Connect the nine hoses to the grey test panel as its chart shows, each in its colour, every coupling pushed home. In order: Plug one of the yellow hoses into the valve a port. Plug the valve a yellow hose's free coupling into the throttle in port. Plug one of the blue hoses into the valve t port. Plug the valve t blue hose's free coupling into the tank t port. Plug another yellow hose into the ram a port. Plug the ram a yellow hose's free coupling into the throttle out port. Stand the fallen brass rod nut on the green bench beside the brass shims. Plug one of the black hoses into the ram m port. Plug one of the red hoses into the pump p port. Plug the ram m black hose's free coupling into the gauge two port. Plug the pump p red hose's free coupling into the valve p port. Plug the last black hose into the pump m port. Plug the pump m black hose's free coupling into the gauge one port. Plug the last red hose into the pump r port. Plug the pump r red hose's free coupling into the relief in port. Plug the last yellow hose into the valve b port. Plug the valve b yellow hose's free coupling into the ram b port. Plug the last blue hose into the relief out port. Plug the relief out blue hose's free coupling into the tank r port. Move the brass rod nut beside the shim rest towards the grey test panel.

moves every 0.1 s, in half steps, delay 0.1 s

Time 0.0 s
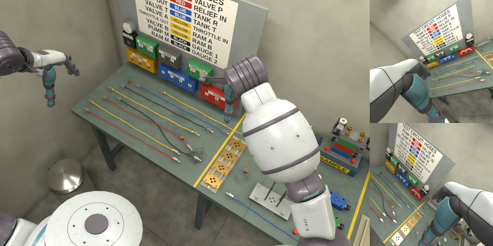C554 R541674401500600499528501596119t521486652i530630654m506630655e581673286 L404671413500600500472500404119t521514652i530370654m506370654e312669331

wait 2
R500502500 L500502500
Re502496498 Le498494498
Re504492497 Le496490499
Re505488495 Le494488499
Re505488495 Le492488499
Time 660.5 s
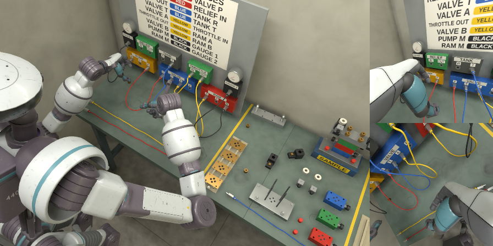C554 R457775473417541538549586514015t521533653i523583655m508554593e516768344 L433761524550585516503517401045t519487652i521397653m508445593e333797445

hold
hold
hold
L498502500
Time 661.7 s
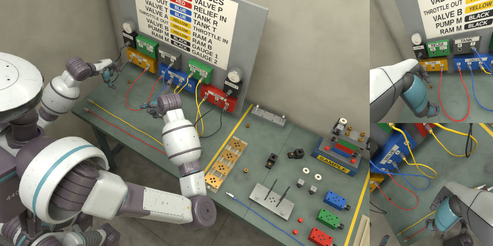C554 R458775473417541538549586514015t521533653i523583655m508554593e516768344 L413770518533594505482511402045t519487652i521397653m508445593e316796445

L405540475490526526500
L405542477490526528500
L405540477490526528500
L407542474490524528500
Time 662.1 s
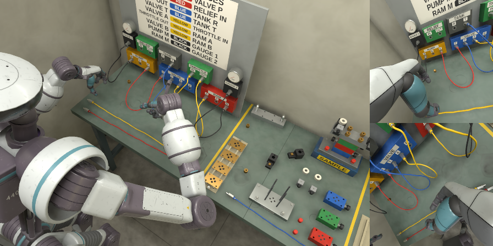C554 R457775473417541538549586514015t521533653i523583655m508554593e516768344 L395778513516599495465501406045t519487652i521397653m508445593e294789443

L410548470492522526500
L420558466493520521500
L435568460494514515500
L451572457496508511500
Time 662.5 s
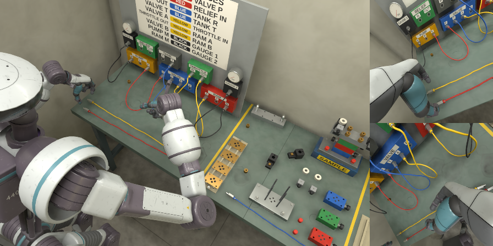C554 R457775473417541538549586514015t521533653i523583655m508554593e516768344 L375788506497599488451488414045t519487652i521397653m508445593e274781437

L470564462
L484546474
L492524487500500500500
hold
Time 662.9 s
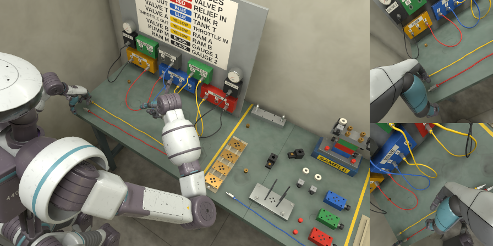C554 R457775473417541538549586514015t521533653i523583655m508554593e516768344 L367802497492599487448484416045t519487652i521397653m508445593e265780425

L500500500
hold
L502502500
L503510506500502500500
L506520509
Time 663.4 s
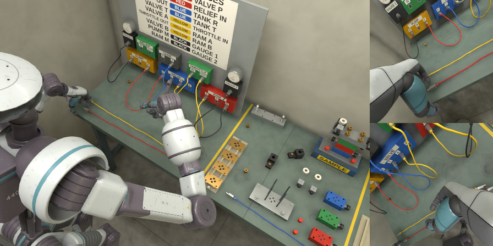C554 R457775473417541538549586514015t521533653i523583655m508554593e516768344 L367803497492599487448485416045t519487652i521397653m508445593e265780424

L505526507
L500526500
L492516489
L486508478
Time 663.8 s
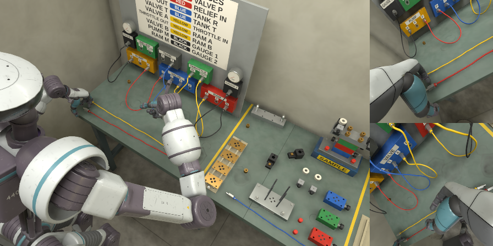C554 R457775473417541538549586514015t521533653i523583655m508554593e516768344 L367808499492599486448484416045t519487652i521397653m508445593e266780423

L484502474
L484500476
L490500487
hold
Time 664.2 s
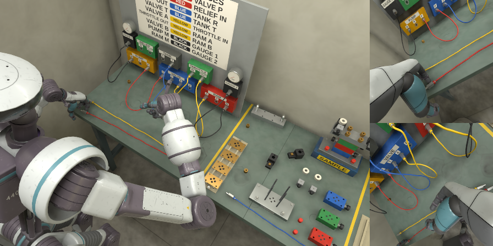C554 R457775473417541538549586514015t521533653i523583655m508554593e516768344 L364808493492599487448485416045t519487652i521397653m508445593e262779417

hold
L503484504t502500499i500501497
L503470508502498500500t503497494i502505491
L504474512508494497500t504493486i503507486
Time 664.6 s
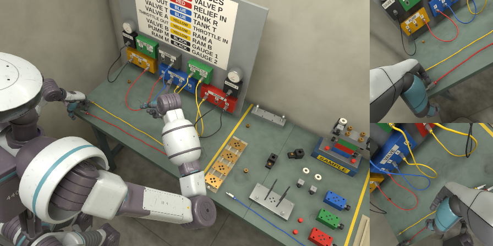C554 R457775473417541538549586514015t521533653i523583655m508554593e516768344 L364806494492599487448485416044t521486651i521399651m508445593e262779418

L502490512511492494500t503490483i503508486
L502498512513492494500t501490488i502509492
L500500514513490494500t500490494i501509496
L502500514513490492500t500497500i499500500
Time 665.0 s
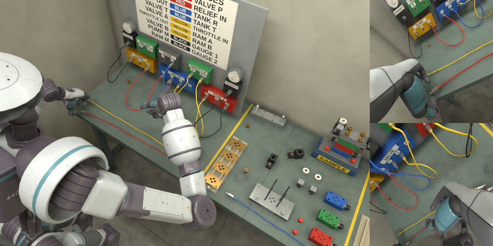C554 R457775473417541538549586514015t521533653i523583655m508554593e516768344 L365804497496600495452494412026t524474634i525410636m508445593e263780415

L502502512513490494500t501493497i501506497m500500497
L501512508510492496500t500504500i500503500m501500500
L501520506506496497500t500501499
L500516502t500499501i500501501m500500501
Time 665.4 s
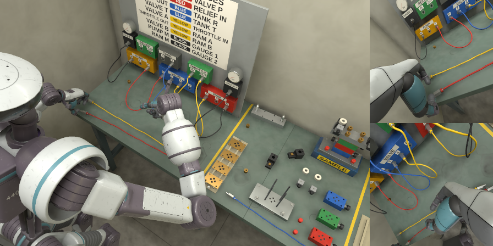C554 R457775473417541538549586514015t521533653i523583655m508554593e516768344 L365806499500600502458502409020t524471633i526416635m509445592e265783409

L498506500
Lt500498500i500502500
L500500500t501491497i502510497m500500498
L500502500t500498500i500499500m500501500
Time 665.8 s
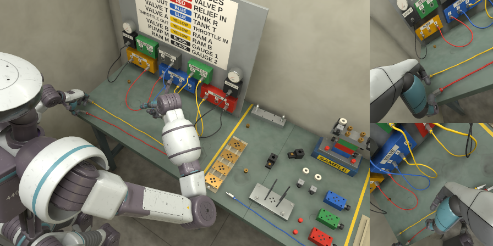C554 R457775473417541538549586514015t521533653i523583655m508554593e516768344 L365807500501600503458503409017t524469633i526417635m508445593e265783407

L502514500500498500500i500497501m500500501
L502528500502496500500t499503501
L500532500
L500530500500498500500
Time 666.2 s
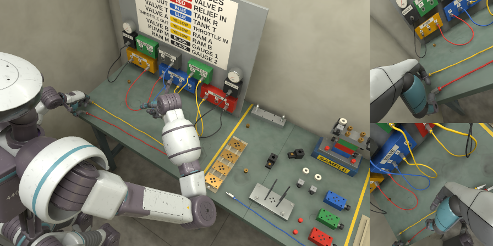C554 R457775473417541538549586514015t521533653i523583655m508554593e516768344 L365811500501600503460504409015t524467633i526417635m508445593e266784405

L500528500
L500526500
L500514500
L500504500
